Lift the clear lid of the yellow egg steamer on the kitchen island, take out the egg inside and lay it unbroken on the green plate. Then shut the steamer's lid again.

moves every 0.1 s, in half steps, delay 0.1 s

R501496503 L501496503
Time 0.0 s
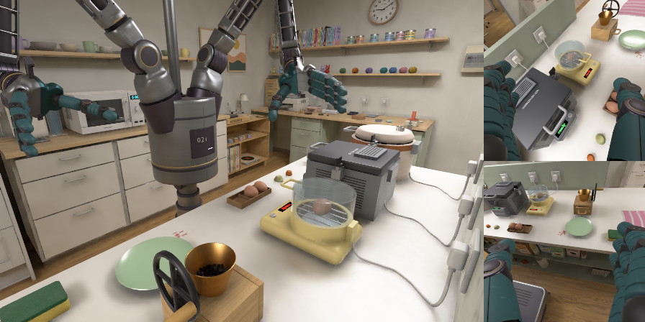C519 R382534432582541460452511413202t500381732i537616735m500616735r463616735e343393483 L558529476503550414403523510201t500620732i537383734m500383734r463383734e536387602

Li500497499r500497499
Li500483493r500483493
L500498504i500472487r500472487
Li500464478r500464478
Li500474482r500474482
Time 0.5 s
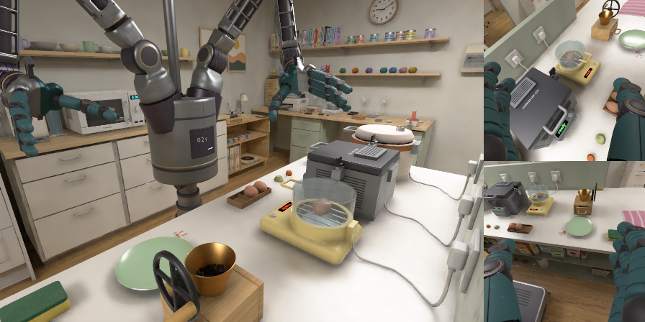C519 R382534432582541460452511413202t500381732i537616735m500616735r463616735e343393483 L558529476503550414403523510201t500620732i537361725m500383734r463361725e536387602

Li500481485r500481485
hold
hold
hold
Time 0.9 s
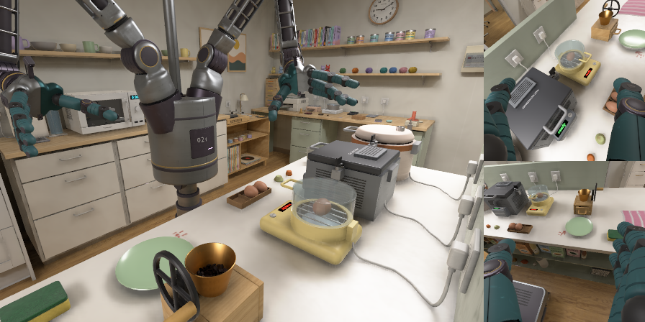C519 R382534432582541460452511413202t500381732i537616735m500616735r463616735e343393483 L558529476503550414403523510201t500620732i537337707m500383734r463337707e536387602

Ri500504499r500504499
Ri500517493r500517493
Ri500527487r500527487
Ri500531483r500531483
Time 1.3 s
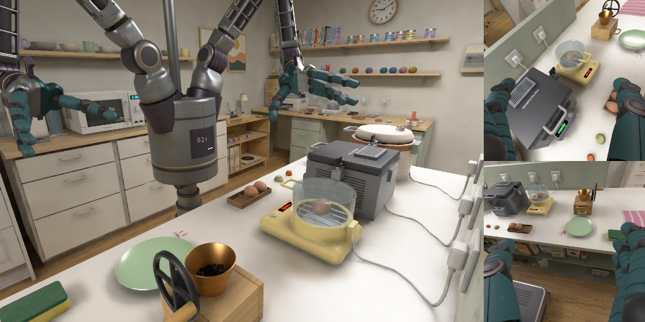C519 R382534432582541460452511413202t500381732i537627731m500616735r463627731e343393483 L558529476503550414403523510201t500619732i537336707m500383734r463336707e536387602

Ri500522486r500522486
Ri500520485r500520485
Ri500513489r500513489
hold
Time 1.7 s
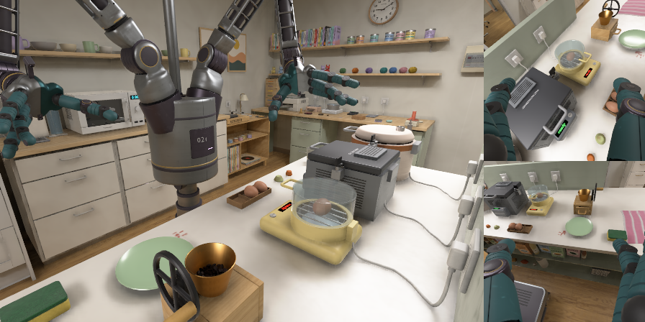C519 R382534432582541460451511413202t500380732i537660711m500616735r463660711e343393483 L558529476503550414403523510201t500619732i537336707m500383734r463336707e536387602

Rt500501500 Lm500501500
R504498500t500506500m500494500 L497498501t500494500m500506500
R513498498501500503500t500511500m500489500 L495500497502502497500t500488500m500512500
R523498493501502505500t500511500m500489500 L491504492501502494500t500489500m500512500
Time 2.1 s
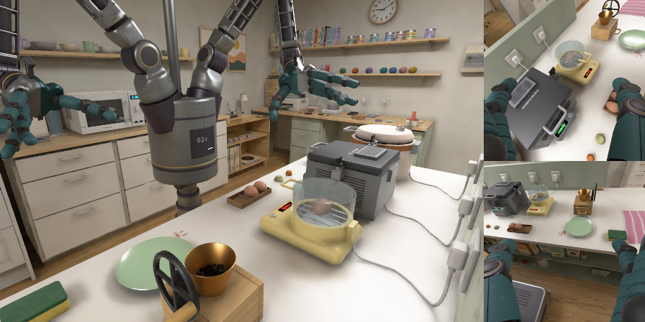C519 R382535432582541460452511413199t500385732i537659712m500612735r463659712e343393483 L558529476503551414403523510199t500615732i537336707m500388735r463336707e536387602

R531498491503502507500t500509499m500489499 L489504491502502492500t500491500m500511500
R538500488502502508500t500507499m500489499 L486508489503504490500t500493500m500511500
R544500485504502509500t500506500m500489500 L483508485506504490500t500494500m500511500
R552502480504504512500t500507500m500488500 L481510481506504490500t500494499m500511499
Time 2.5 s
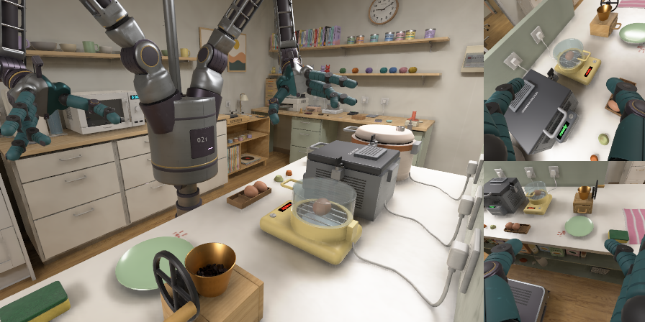C519 R389536429579546459450510414171t500396732i537659712m500596734r463659712e347390484 L555531473504552415405529513171t500603733i537336707m500404735r463336707e535387598

R558502477505504515500t500508500m500487500 L480510479506504487500t500493499m500511500
R566502477505504515500t500508500m500488500 L478512478507506485500t500492499m500512500
R569500474505504515500t500508500m500488500 L475514476507506485500t500491500m500513500
R570502473505504515500t500508499m500487500 L473514474508506484500t500491500m500512500
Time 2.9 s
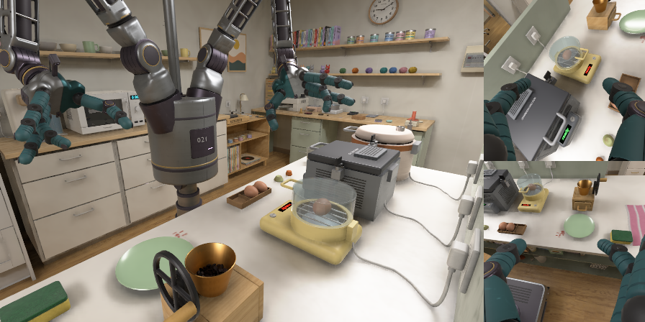C519 R402538423574554460447510416147t500405732i537659712m500581734r463659712e355384487 L551535468505556417409537519148t500595732i537336707m500418735r463336707e533387592

R570502473504504516500t500509500m500488500 L472516473508506484500t500491500m500512500
R570502473504504516500t500510500m500488500 L473514472509506482500t500491500m500512500
R571500475504506516500t500510500m500488500 L474516473509506482500t500490500m500512500
R572500474505506515500t500510500m500488500 L473514472509506482500t500490500m500512500
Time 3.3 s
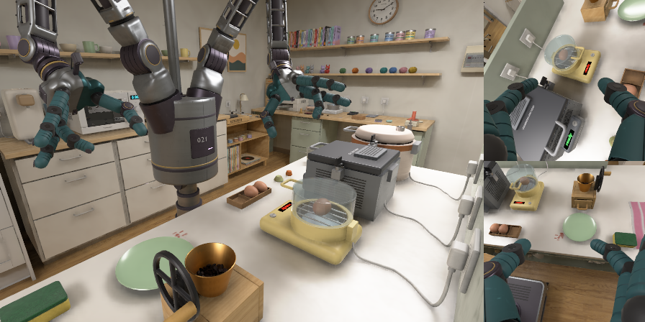C519 R417540417566564461444507417122t500416732i537659712m500566734r463659712e362380490 L546539461508559420415547526122t500585732i537336706m500434734r463336706e529387582

R572500474505504515500t500511500m500488500 L472516473508506484500t500489500m500512500e454498433
R570500473504504516500t500511500m500489500 L471516471508506484500t500489500m500512500e448498431
R569500474502504515500t500510500m500495500 L471516471509506482500t500490500m500512500e449502434
R567500475503504514500t500511500m500496500 L473516472509504482500t500489500m500512500
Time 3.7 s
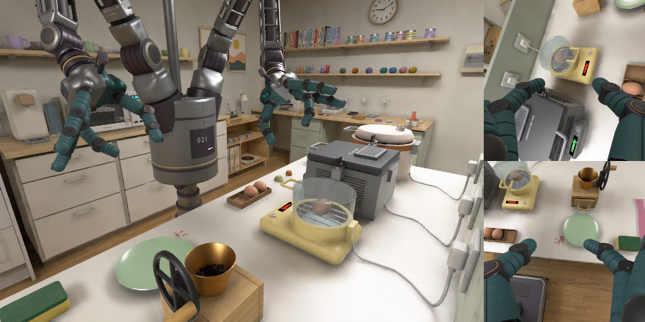C519 R432542410557572462441505420095t500428732i537658712m500552734r463658712e367378491 L540543455511562423423555534095t500572732i537336706m500448735r463336706e521387569

R561500476504504512500t500512500m500498500 L473516474509504482500t500488500m500512500
R555498479503502511500t500512500 L474516473508504484500t500488500m500512500
R548498482501502510500t500512500 L475516471508504484500t500488500m500512500
R543498484500502507500t500501500i500505495m500496500r500505495 L479516473507504485500t500488500m500512500
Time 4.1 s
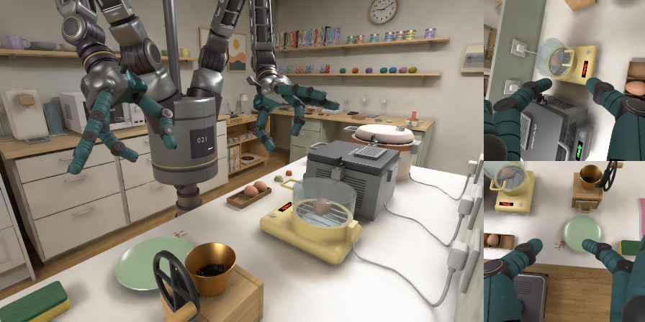C519 R444543405550579464439502421080t500441732i537658712m500550734r463658712e370379487 L535548449515565426432561540067t500559732i537336706m500463735r463336706e511388557

R536498487501502505500t500502499i500502499m500492499r500502499 L482516472506504487500t500488500m500505500
R530496490501502505500t500501500i500506495m500501500r500506495 L485518475505504489500t500488500m500505500
R523494493t500505499i500505496m500499499r500505496 L487518476503504490500t500487500m500504500
R518496494501500503500t500504500i500504496m500505500r500504496 L490516478503502490500t500487500
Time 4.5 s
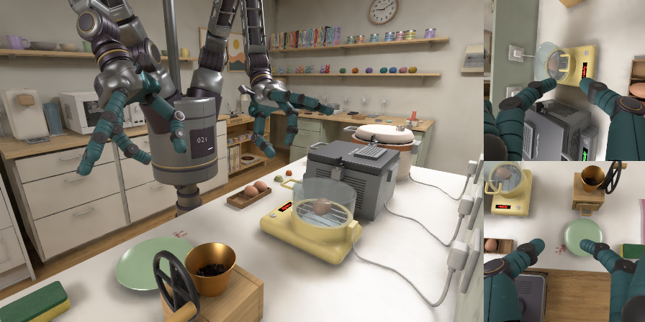C519 R451544402545582464437501422073t500445732i537662709m500546734r463662709e373381483 L531552442518567428439565545044t500545732i537336706m500472735r463336706e502390547

R512496496501500503500 L493516481502500492500t500487500
R509496496i500504497m500503501r500504497 L494514480501502494500t500497500
L496514479501502494500t500498499i500502503m500505499r500502503
Ri500504496r500504496 L498516480t500497500i500499500m500501500r500499500
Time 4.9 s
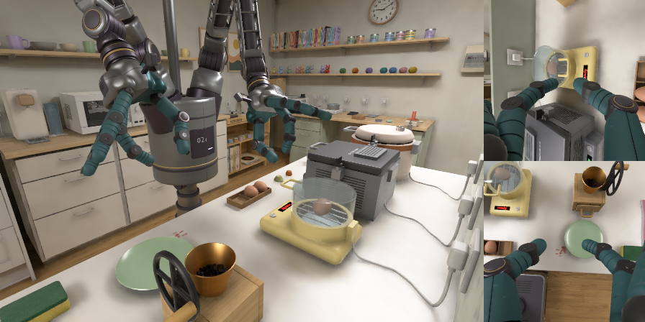C519 R454544400544583465437500422073t500448732i537663708m500550734r463662708e373381481 L530556437520567429443567548030t500534732i537336706m500475734r463336706e496394540

R500494504i500501499r500501499 L498516480500500496500t500495500m500499500
L500516484
L503516483501500498500t500499500m500501500
L505514484501500498500t500498499i500502501m500506498r500502501e493524473
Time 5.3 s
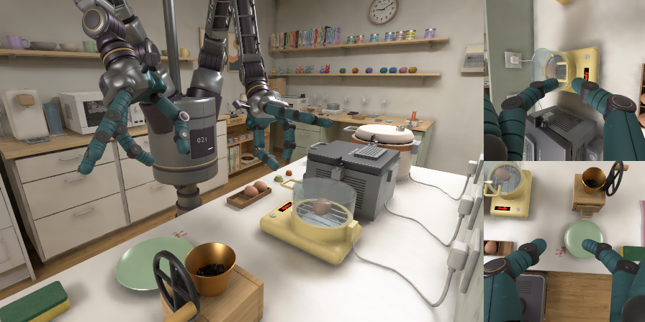C519 R454544400544582464437500422073t500448732i537665706m500550735r463665706e374381482 L530561432521568429445568549025t500530732i537337707m500476734r463337707e493398534

L504514486i500499499m500501500r500499499e494522475
L503510488t500498500i500496496m500497501r500496496e498520480
L502510492i500496496m500496501r500496496e500518484
L503504495i500495495r500495495e501514487
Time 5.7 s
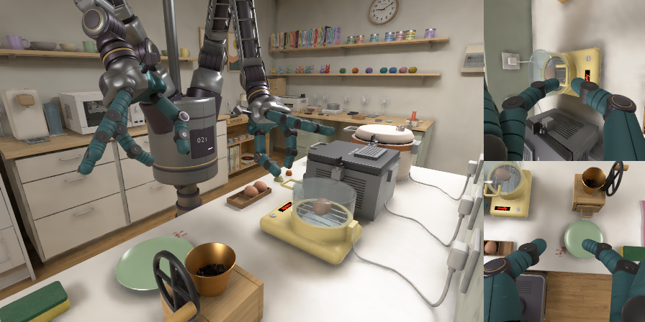C519 R454544400544582464437500422073t500448732i537665706m500550735r463665706e374381482 L531564429522568430446568549023t500528731i537339710m500477734r463339710e492402530

Li500494495r500494495e502508492
Li500494494r500494494
Li500496496r500496496
Li500499499r500499499
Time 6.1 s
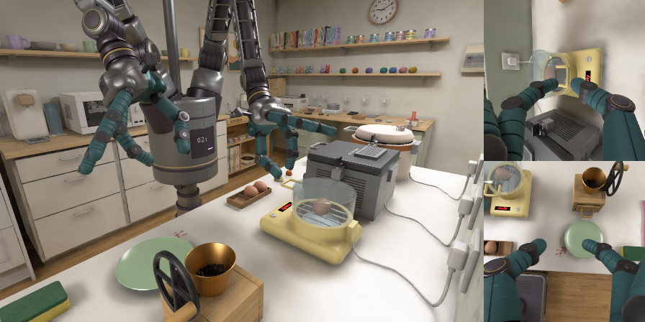C519 R454544400544582465437500422073t500448732i537665706m500550735r463665706e374381482 L531565428522568430446568549024t500528732i537336707m500475734r463336707e493403529

hold
hold
R500494504 L500492504
L499492506
R499494506
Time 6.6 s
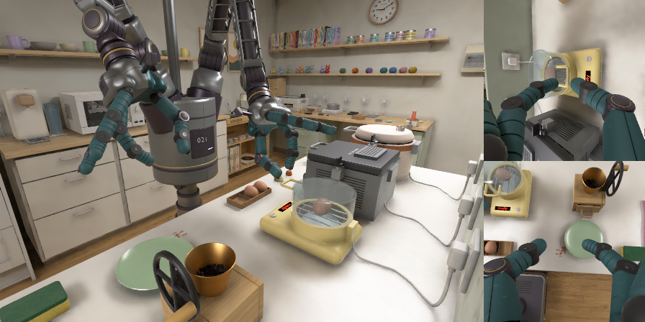C519 R454544401544582464437500422073t500448732i537665706m500550735r463665706e373381482 L531565428522568430446568549024t500528732i537335706m500475734r463335706e493403529

R500496504
hold
L502498501t500498500m500503500
L502510492i500502502m500503499r500502502
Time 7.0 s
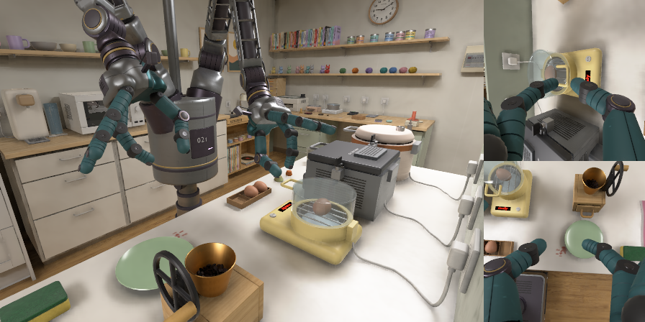C519 R454544401544582465437500422073t500448732i537665706m500550735r463665706e373381482 L531564428522568430446568549024t500527732i537335706m500475734r463335706e492402529

L504522486t500496499i500508507m500506498r500508507
L504528481t500501500i500501500m500501500r500501500
L504524481t500498499i500501501m500503499r500501501
L504520486t500499500i500495496m500498501r500495496
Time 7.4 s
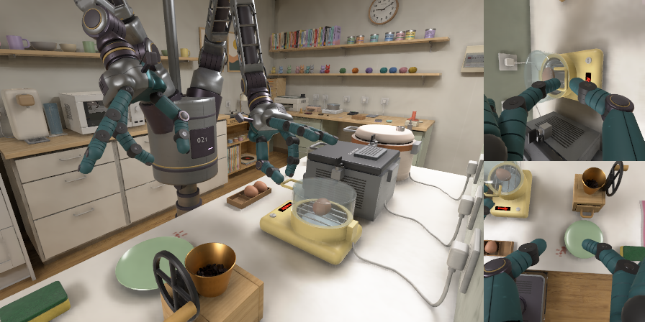C519 R454544401544582464437500422073t500448732i537665706m500550735r463665706e373381482 L532570425522568430446568549018t500526731i537340710m500479734r463340710e493407526

L502512492i500499499m500501500r500499499
L502506497t500500501i500499499m500499501r500499499
L501502498t500497501m500503501
Lt500496501
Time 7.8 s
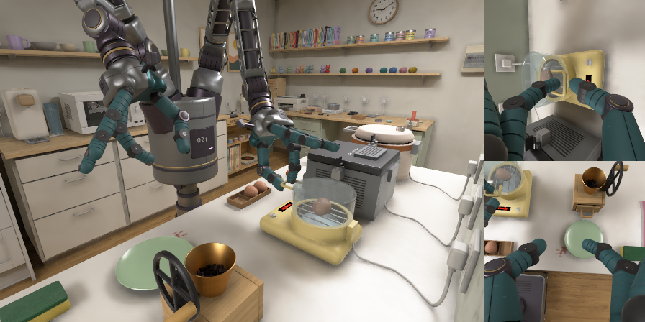C519 R454544401544582464437500422073t500448732i537665706m500550735r463665706e373381482 L533573422522568430446568549017t500525732i537340710m500479734r463340710e494410523

Lt500495500m500504500
Lt500495500m500505500
L501494503t500494500m500505500
L502486501t500495500m500505500
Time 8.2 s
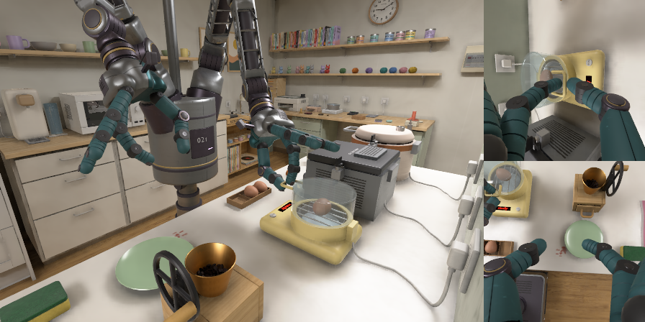C519 R454544401544582465437500422073t500448732i537665706m500550735r463665706e373381482 L533573422522568430446568549006t500519732i537339709m500484735r463339709e494411522

L505474499502500501500t500500499m500501500e504490509
L510460495t500497498i500498498m500504498r500498498e508478521
L515446490502500504500t500495497i500504503m500507496r500504503e515472530
L522434483504500505500t500494498i500508507m500506497r500508507
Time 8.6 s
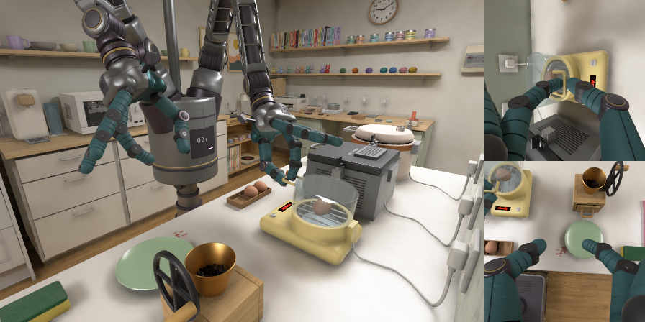C519 R454544401544582465437500422073t500448732i537665706m500550735r463665706e373381482 L534568421521569431445567550004t500519732i537339710m500486735r463339710e495408525

L531422476504502505500i500509507r500509507
L540416468504502505500i500506504m500506498r500506504
L549418462503500507500i500505503r500505503
L556422454503500507500t500496499i500507505r500507505
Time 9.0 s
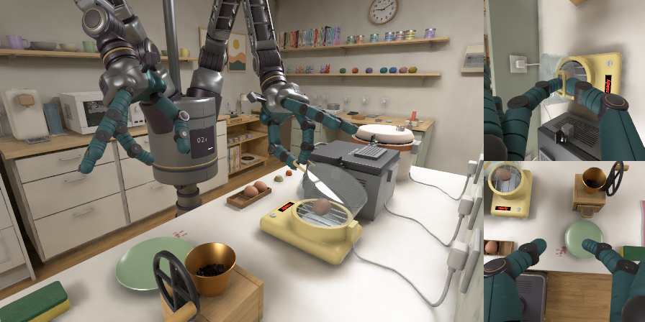C519 R454544401544582465437500422073t500448732i537665706m500550735r463665706e373381482 L541553415519572433443564552003t500517731i537351719m500486735r463351719e501400534

L561430450504500505500i500509506m500508497r500509506
L565438446504500505500
L569446444501500505500
L572456443500502507500
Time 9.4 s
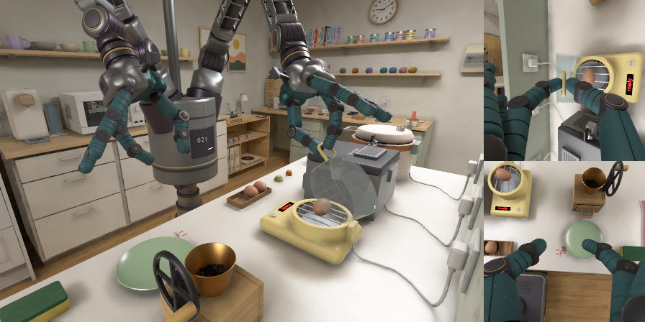C519 R454544401544582464437500422073t500448732i537665706m500550735r463665706e373381482 L553540403516576437440558555002t500517732i537360725m500486735r463360725e513401541

L572466443499502506500i500502501r500502501
L567476447500500504500
L559484454498500503500
L549490462496500502500i500503501r500503501
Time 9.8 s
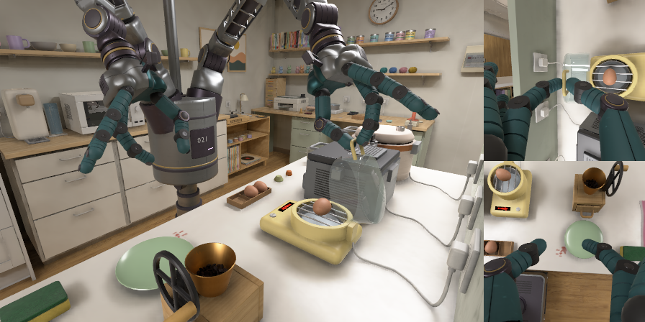C519 R454544401544582464437500422073t500448732i537665706m500550735r463665706e373381482 L567535391512579440438553558003t500517732i537362726m500486735r463362726e528412540

R500496504 L542494469
L530496478496500500500i500503501r500503501
L520496486i500504502r500504502
L510496495496498500500
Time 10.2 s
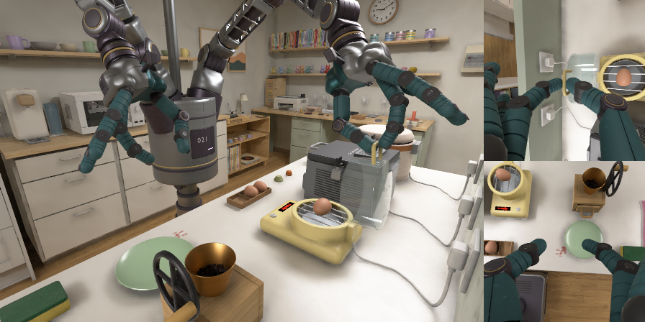C519 R454544401544582464437500422073t500448732i537665706m500550735r463665706e373381482 L575535385510580440437552558003t500517732i537366728m500486735r463366728e533422536

hold
hold
hold
Lt500498499m500504498
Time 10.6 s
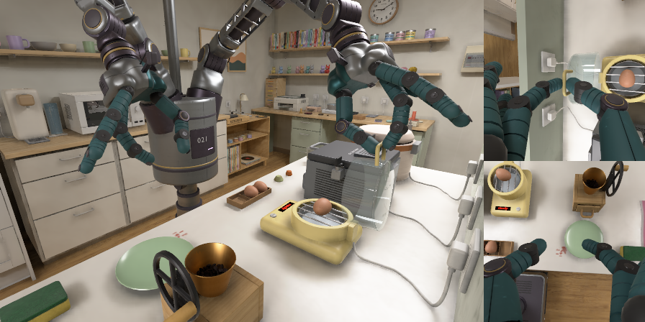C519 R454544401544582464437500422073t500448732i537665706m500550735r463665706e373381482 L575535384511579439437553557003t500517732i537369729m500486735r463369729e534423536

L501494503497502501500t500501500m500501500
Lm500499500
L499492506t500501500m500498500
L497480517499500502500t500502500m500497500
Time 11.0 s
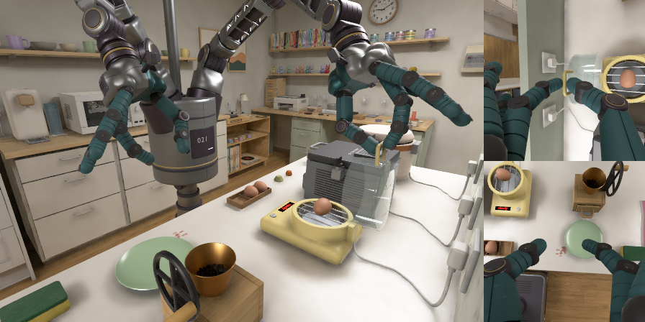C519 R454544401544582464437500422073t500448732i537665706m500550735r463665706e373381482 L576535384510578438437553557006t500519732i537369729m500485735r463369729e535424537

R501496503 L495466527t500503500m500497500
R512498507 L498458538t500508500i500486492m500492500r500486492
R524498507 L499458544t500510500i500478487m500489500r500478487
R531500507 L506464544i500479486r500479486
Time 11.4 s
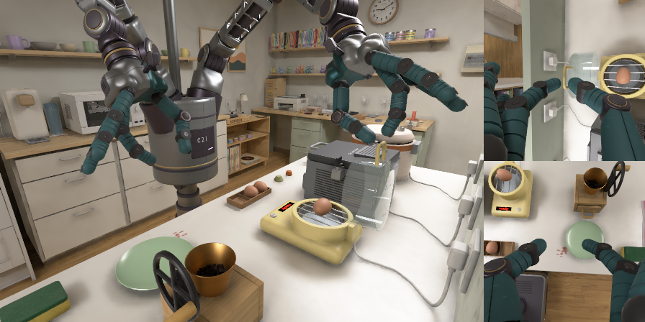C519 R455544401544583465437501422073t500448732i537665706m500550735r463665706e374381482 L575528389510577437437554556017t500524732i537361725m500479735r463361725e535418541

R534498506 L512476542i500483487r500483487
R534500506 L515486542i500489490r500489490
R532498505 L516488543i500492493r500492493
R532498505 L519486542
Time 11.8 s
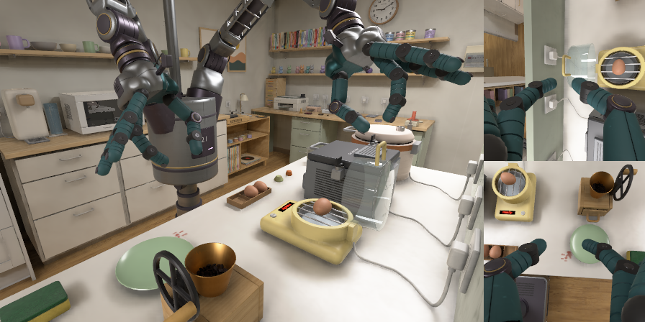C519 R463545402544583465437501422073t500448732i537665706m500550735r463665706e381381480 L577524397510577437437554556030t500530732i537340710m500472735r463340710e536412549

R538498507 L520488545i500497498r500497498
R546500509 L521492546
R549502508 L525496548
R551502508 L527494549
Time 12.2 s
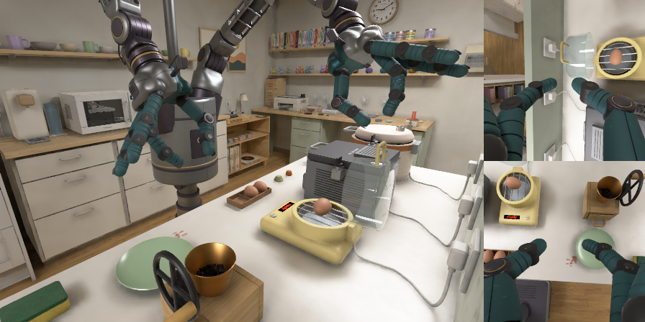C519 R471546403544583465437501422073t500448732i537665706m500550735r463665706e389381478 L582523406510577437437554556030t500530732i537335706m500472735r463335706e539408556

R562502510 L530492555e527500540
R573504511e583506494 L531492561e529500545
R582506515e594508496 L535492566500500500500e526498546
R594508515e603512499 L534492567e525498548
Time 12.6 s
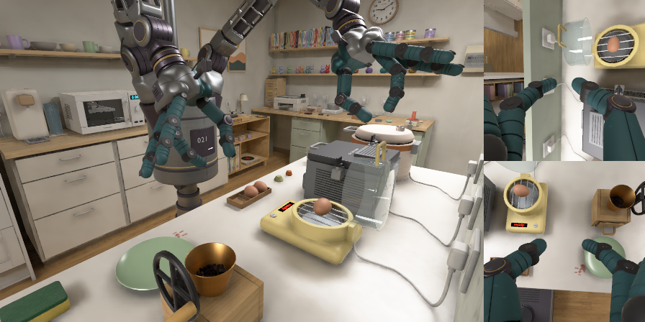C519 R485548404544583465437501422073t500448732i537665706m500550735r463665706e402381477 L588522418510577437437554556030t500530732i537336706m500472735r463336706e543406566

R605510517e620514507 L535490566e523500547
R611512518e630518518 L530494558e521504539
R611510518497500501500e632520526 L525494548e519506530
R611510518e626524532 L516496535e516508519
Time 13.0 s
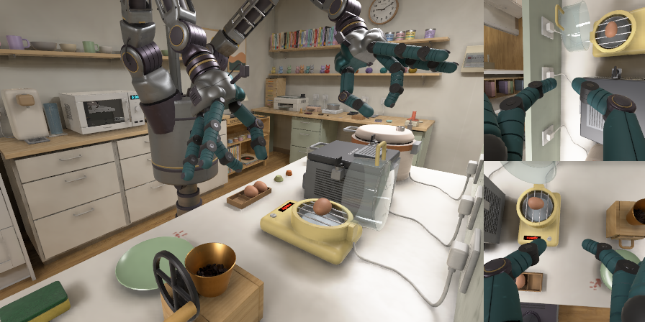C519 R507551407544583465437501422073t500448732i537665706m500550735r463665706e424383479 L595521430511577437437554556030t500530732i537336707m500472735r463336706e546404577

R607512516e623530532 L511494525503500499500e510506511
R607518513e619538532 L503496514e507508500
R603526508e613544526 Le504508493
R590538498e602554513
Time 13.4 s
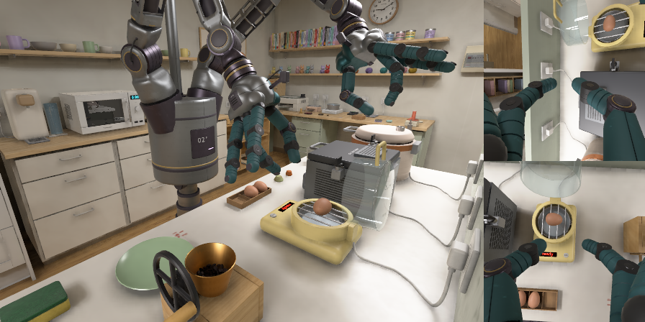C519 R530555409543583465437500422073t500448732i537665706m500550735r463665706e446388485 L597520434511577438437554556030t500530732i537336707m500472735r463336706e548403582

R572546490e587558499
R550548486e570556489 L497496501
R534544486e556552485
R520536486e542544485
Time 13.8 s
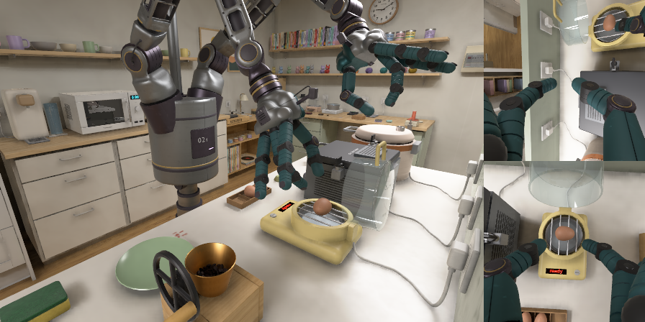C519 R545565407542583465437499423073t500448732i537665706m500550735r463665706e463399485 L597521434511578438437554556030t500530732i537336707m500472735r463336706e548403581

R513526489e529536487
R506512494e517522492
Re510512495 L499496502
hold
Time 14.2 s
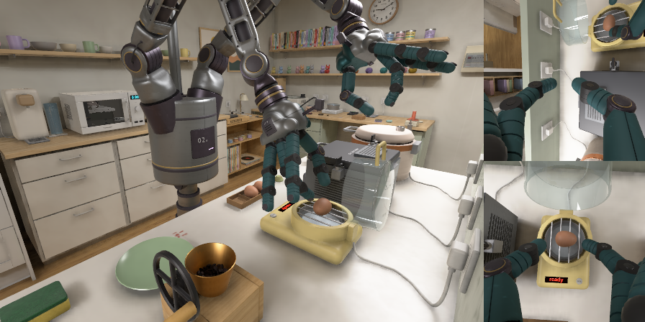C519 R548570405543583464437499422073t500448732i537665706m500550735r463665706e468405483 L597521434511578438437554556030t500530732i537336707m500472735r463336706e548403581

hold
hold
hold
R496496500 L497498501
